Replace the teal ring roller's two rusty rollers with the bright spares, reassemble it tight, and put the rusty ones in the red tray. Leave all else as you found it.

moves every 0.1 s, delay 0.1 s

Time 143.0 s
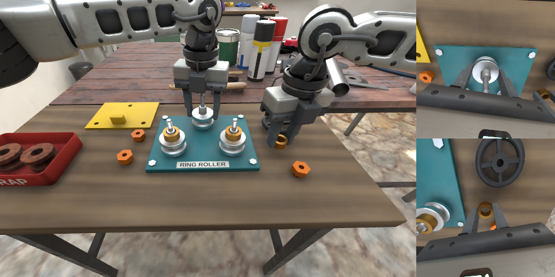C544 R541567324500600500598500520031e604517288 L497567342500600500598500482055e434515306 E500543

R513458530
R514459533e487482504
R513461532
R511468525
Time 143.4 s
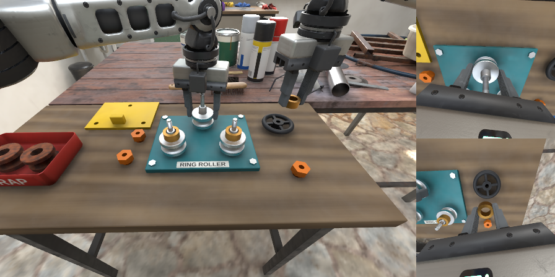C544 R547548338499600499598501520031e599510290 L497566342500600500598500482055e434515306 E500543

R508477518
R504488510
hold
hold
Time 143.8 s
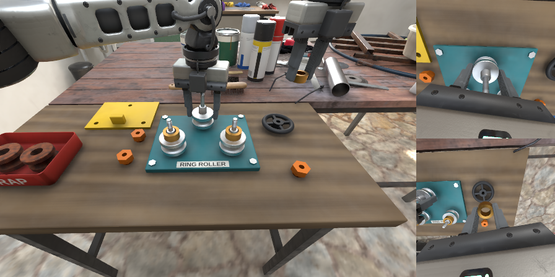C544 R549542342500600500598500521031e596508291 L497566342500600500598500482055e434515306 E500543

hold
L500501500500500500512
hold
hold
hold
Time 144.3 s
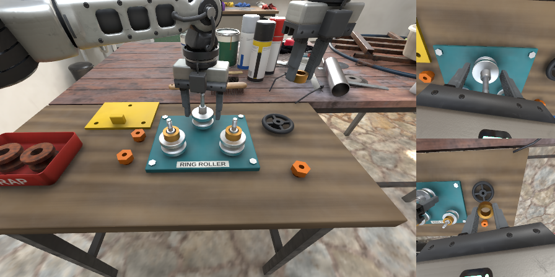C544 R549542342500600500598500520031e596508291 L497567342500600500598500482067e434515306 E500543

L500493500
L500481500
R500500500500499500500 L500470500
L500466500
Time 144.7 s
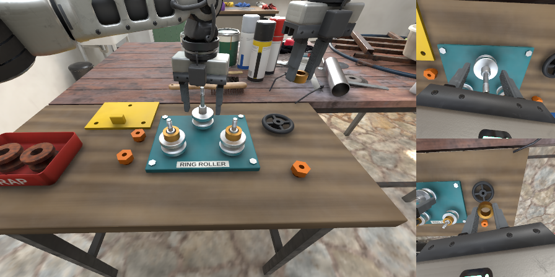C544 R550542342500600500598500521031e596508291 L497559342500600500598500482067e435512305 E500543

L500465500e506481494
L500465500
L494466500500491500494
L483471501500476500500
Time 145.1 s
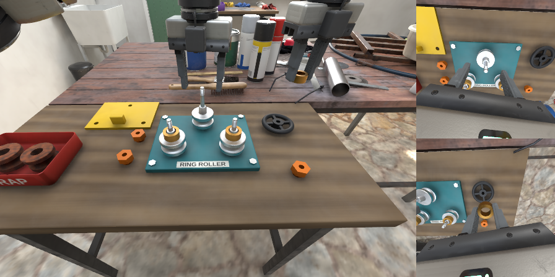C544 R549542342500600500598500521031e596508291 L496544342500600500599500487061e437504302 E500543

R493499500 L470483503500464500494
R481498500 L460500503500460500500
R468498500 L456513503500459500493
R458497499 L456520503500459500500e463504491
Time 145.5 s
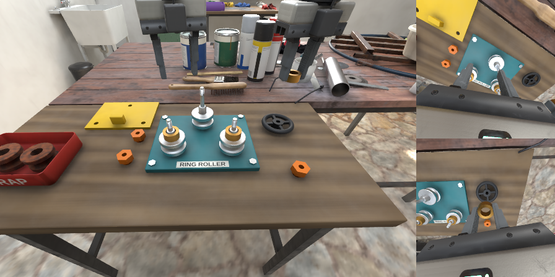C544 R542542342500600500598500521031e591507294 L480542343500600500590499544048e425502299 E500543

R453496499 L457522503500459500494e466503489
R452496499 L458522503500458500500e468506489
R452497499 L458522502500458500494
R452497499 L458522502500459500500
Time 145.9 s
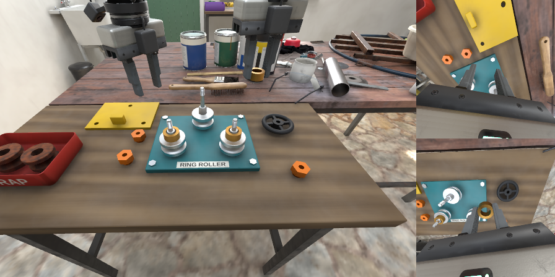C544 R521541342500600500598500521031e576504299 L461552345500600501546499589036e410506294 E500543

R452498499 L458522503499462500496
R453498500 L459522503499468500500
R461502500 L465519502500479500500
R473507499 L474513502501491501500
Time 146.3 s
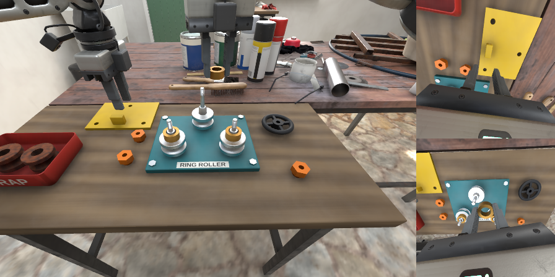C544 R501540342500600500598500521031e558503302 L444562346501600500500500600032e399510289 E500543

R486508500 L484508501500498501500
R495505500
hold
hold
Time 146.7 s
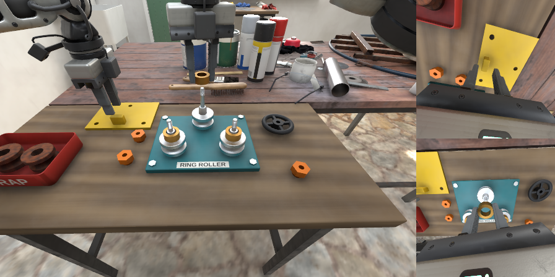C544 R497543342500600500598500521031e555505303 L439564346500600500498500600032e397512288 E500543

L500500500
R500501500 L500503500
R500505500 L499509500
R501513500 L499514500
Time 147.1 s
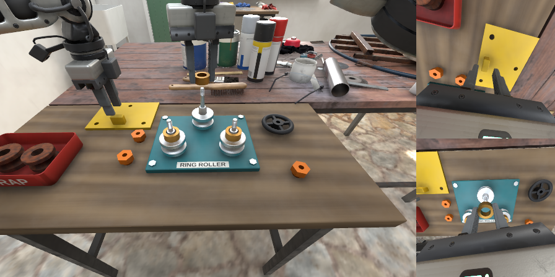C544 R497544342500600500598500521031e555505303 L439565346500600500499500600032e397513288 E500543

R500520500e505506502 L500518500e499503500
R500526500 L500518500
R500530500 L500516500
R501531501 L500512500
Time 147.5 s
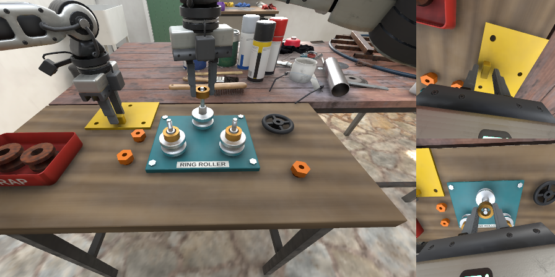C544 R497555342500600500598500521031e558509304 L439573346500600500499500600032e396514288 E500543

R500527500
R500519500
L500500500
hold
